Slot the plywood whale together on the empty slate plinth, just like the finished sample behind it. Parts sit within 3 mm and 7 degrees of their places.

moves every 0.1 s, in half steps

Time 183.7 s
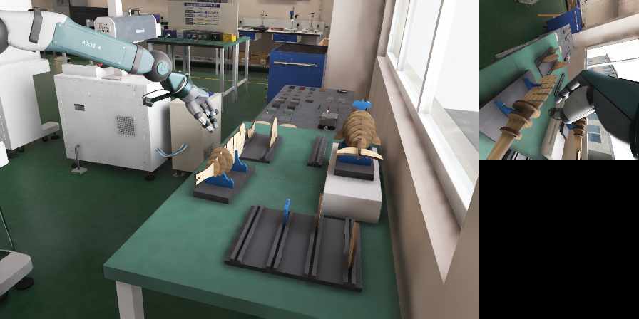C523 R483579509551585487534494594008t515531624i516563625m506544574e381511437

hold
R502498498
B507500499
R500500498 B518500497
B532500494
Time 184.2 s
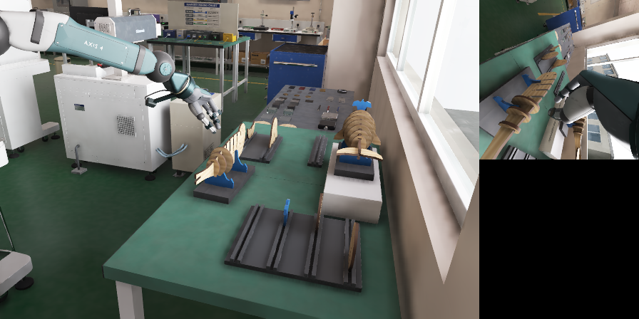C523 R487579505551585486535495594008t515531624i516563625m506544574e383511434

B544500490
B554499487
B560499486
B565499486
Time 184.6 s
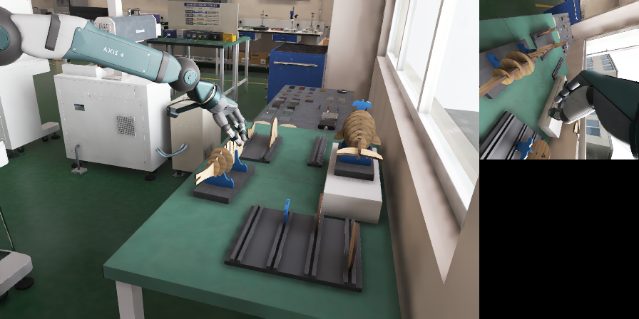C523 R506579481550585484538494592008t515531624i516563625m506544574e398511416

B567499486
B566499485
B561499487
B554499489
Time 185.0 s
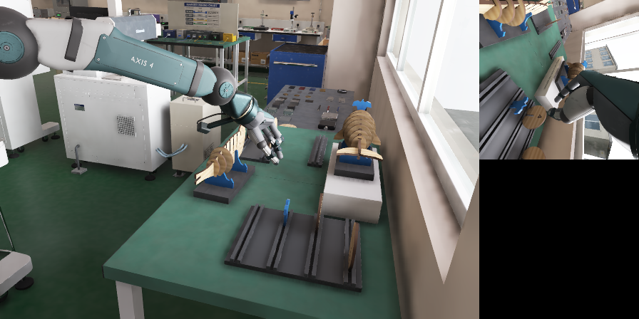C523 R526579453550585482542494591008t515531624i516563625m506544574e416511393

B544500491
B533500494
B520500496
hold
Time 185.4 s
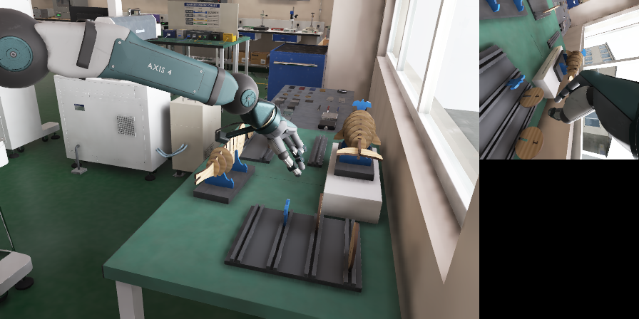C523 R535579441549585482543494590008t515531624i516563625m506544574e425511380

R498498502
hold
hold
hold
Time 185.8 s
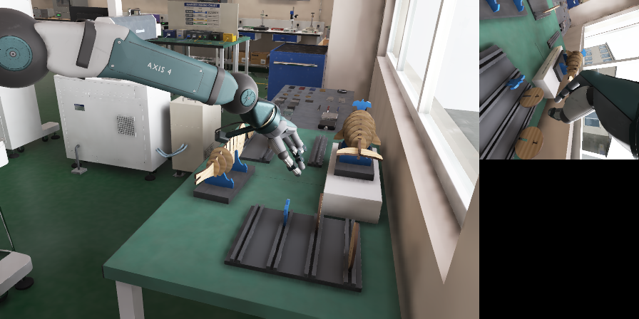C523 R534579441549585482543494590008t515531624i516563625m506544574e425511379

hold
hold
R502500500506506503500
R506498501512510505500
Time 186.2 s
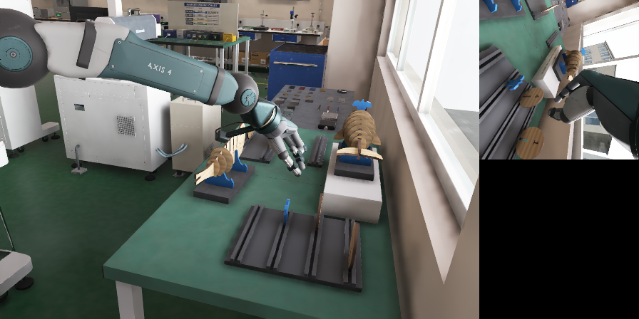C523 R535579441548586482546493589008t515531624i516563625m506544574e426511379

R510498501517516508500
R512498501521522510500
R514500501525524513500
R514500501525526513500
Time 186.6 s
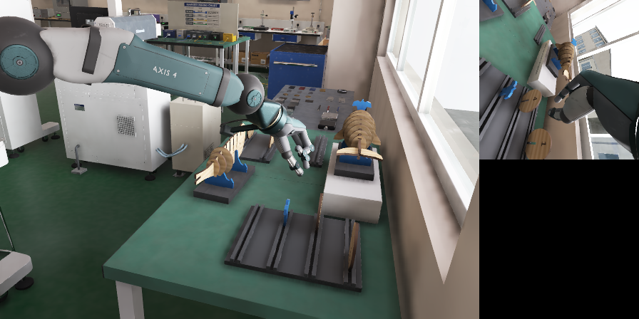C523 R537579442539592489559484579008t515531624i516563625m506544574e427514379

R514498501527526513500
R514498501527526513500
R514498501527526513500
R514500501527524511500
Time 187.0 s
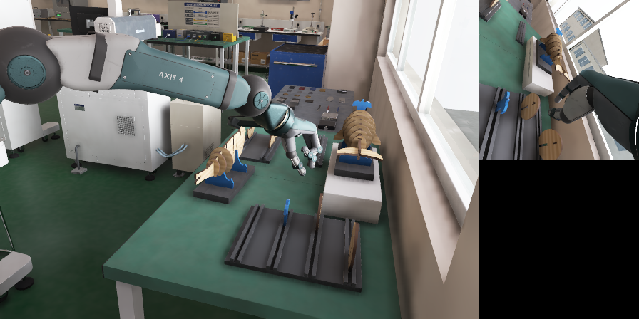C523 R539578443529596501575477562008t515531624i516563625m506544574e429517379

R512498501525524511500
R512500501527524513500
R514500501527524513500
R514500499527524511500
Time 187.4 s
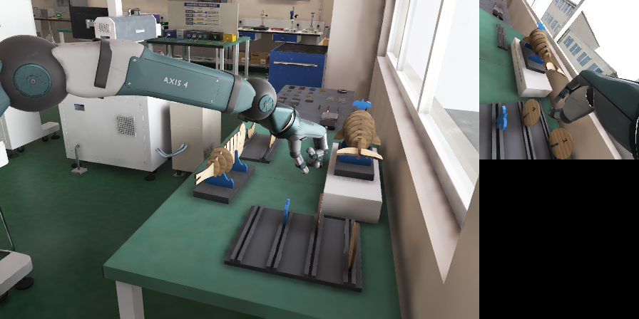C523 R541578444523597513585474546008t515531624i516563625m506544574e431519379

R512500499527524511500
R512500499527524513500
R514500499527524513500
R514500499527524511500
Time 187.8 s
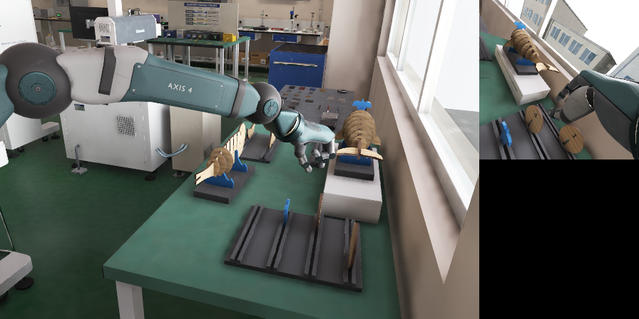C523 R544579445517594529594476523008t515531624i516563625m506544574e432521379

R512500499529524511500
R512500501529524511500
R512502501527524511500
R512502501527522513500
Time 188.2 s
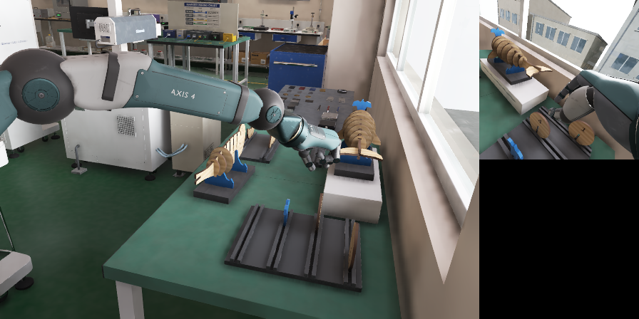C523 R547579445516588545598481502008t515531624i516563625m506544574e433523378

R510500499527524513500
R510502499529524511500
R512506499529522511500
R512514501527522511500
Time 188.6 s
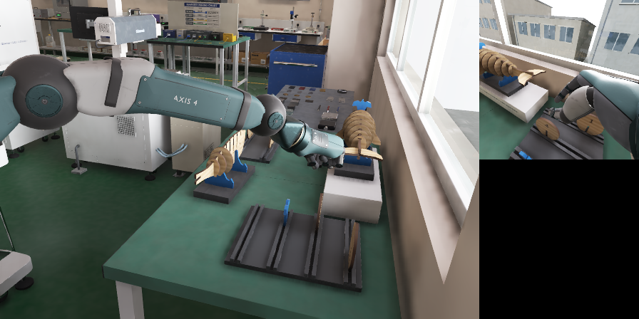C523 R549579446517579559598492483008t515531624i516563625m506544574e434525378

R510540501525520511500
R508564499521518508500
R506570499514510505500
R504556498506504503500
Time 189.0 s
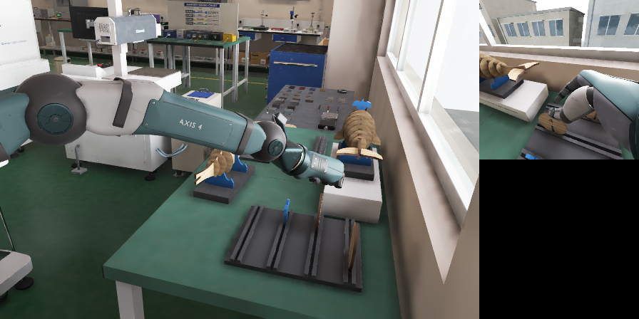C523 R551589447519572567596500473008t515531624i516563625m506544574e436531379

R500532500
R500514498
hold
hold
hold
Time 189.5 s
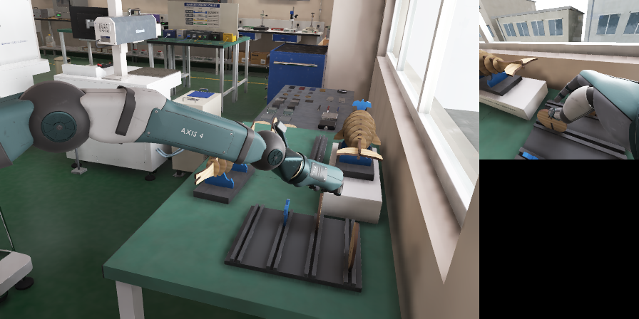C523 R551594447519572567596500472008t515531624i516563625m506544574e437534379

R498508500
R498520500
R500532500
R502534500
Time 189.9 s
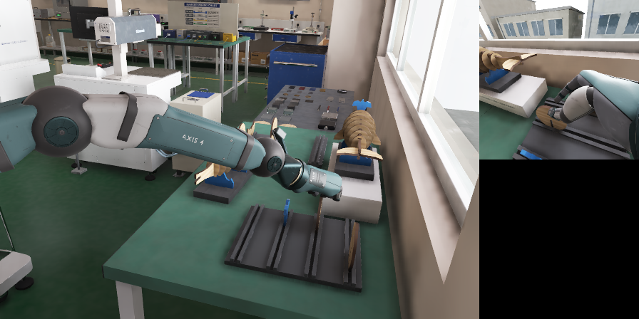C523 R551598447519572567596500472008t515531624i516563625m506544574e437535379

R500532500
R498526500
R498518500
R500508498
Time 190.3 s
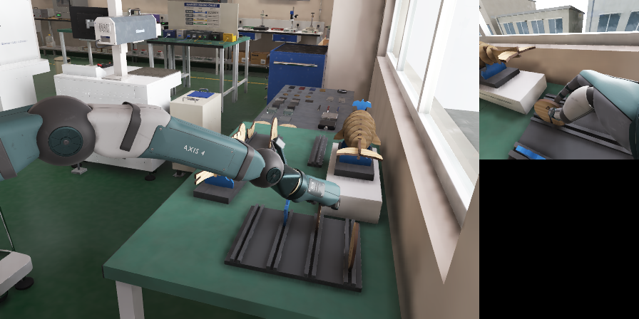C523 R551603447519572567596500472008t515531624i516563625m506544574e438539380

hold
Rt500504500i500496500
R500500500
Rt500504500i500495500
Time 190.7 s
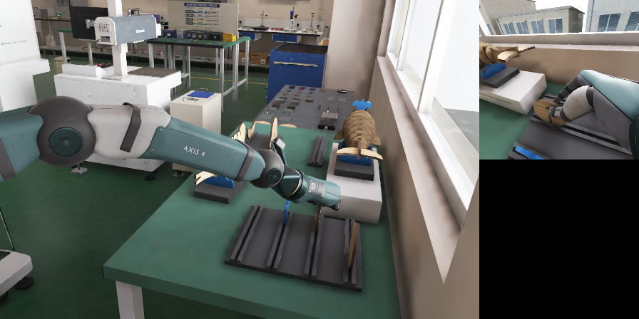C523 R551603447519572567596500472003t515534624i516560625m506544574e438539380

Rt500504500i501495500
Rt500504500i501495500
Rt500504500i501495500
Rt500502500i500496500
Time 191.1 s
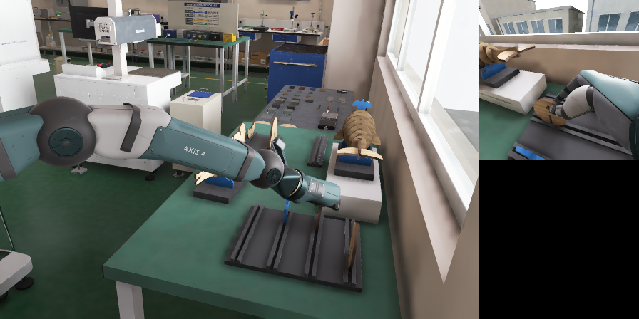C523 R551603447519572567596500472000t515537625i516555626m506544574e438539380

Rt500503499i500496499m500499499
Rt501506498i501494497m500500497
hold
R500498500t500509498i501493498m500500497
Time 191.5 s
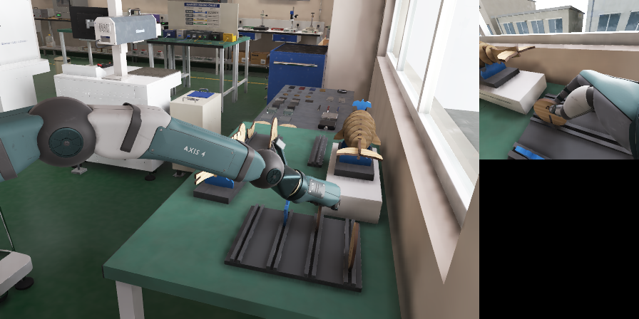C523 R551603447519572567596500472000t515538624i516555625m506544572e438539380

R500486500m500500497
R498472500t500507498i501492498m500500497
R498448500t501507498m500500497
R498430500
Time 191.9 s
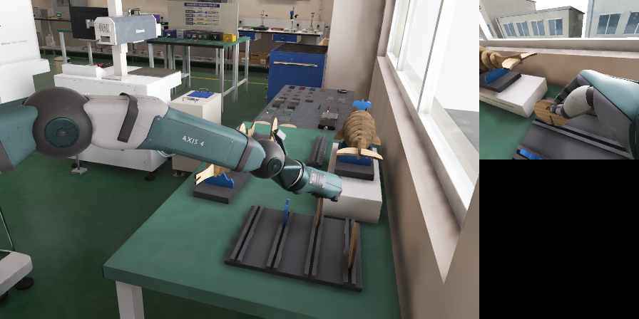C523 R551598447519572567596500472000t515538625i516555626m506544568e437536379

R500410500m500500497
R498402498
R489398493
R473404485
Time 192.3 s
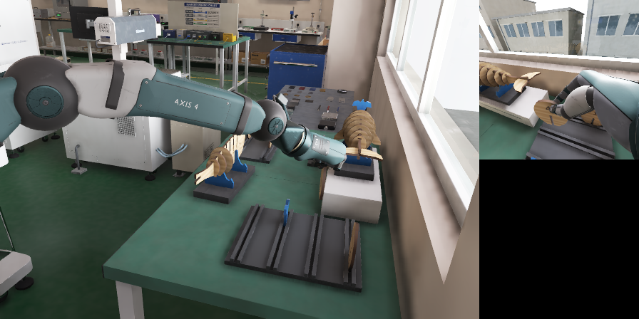C523 R550576446520571567596500472000t515538625i516555626m506544566e434525378

R452426475
R435450465
R437474465
R452490475500500502500
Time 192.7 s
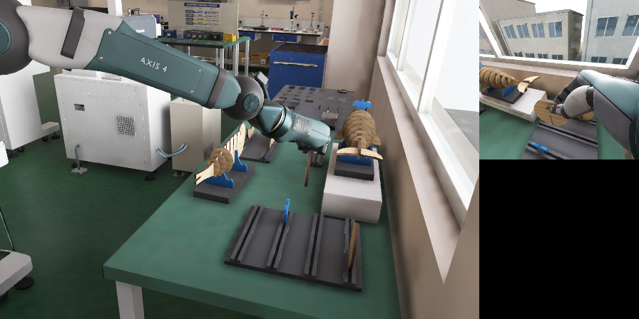C523 R539567440520571567596500472000t515538625i516555626m506544566e425506373

R473500487500500502500
hold
R496500500
hold
hold
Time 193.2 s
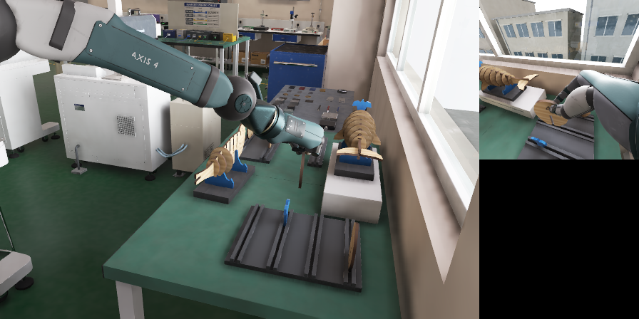C523 R536567438520571567596500472000t515538625i516555626m506544566e422502372

hold
R500490500
R500478500
R500474500
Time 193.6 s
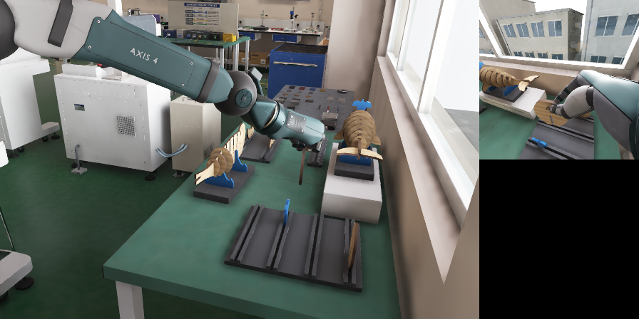C523 R536565438520572567596500472000t515538625i516555626m506544566e422502371

R498478498
R500488498
R500494500
hold
hold
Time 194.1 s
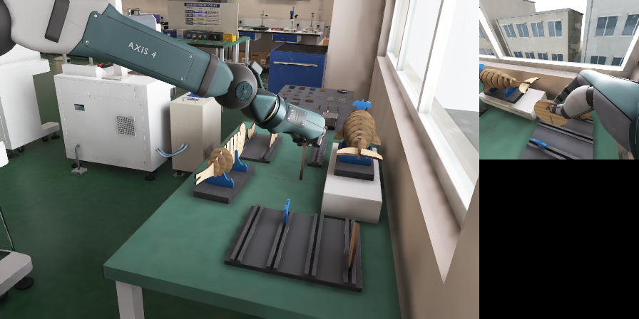C523 R536562438520572567596500472000t515538625i516555626m506544566e422501371

B500500499
B500500492
B500500478
R500500496 B500500462
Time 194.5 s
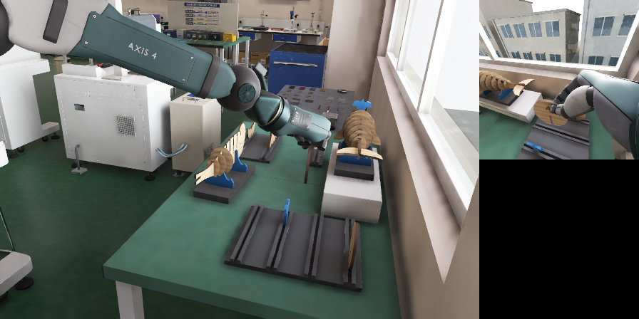C523 R539562431522572566595500468000t515538625i516555626m506544566e422501369

R501500494 B500500447
R500498496 B500500436
R500498498 B500500429
B500500426
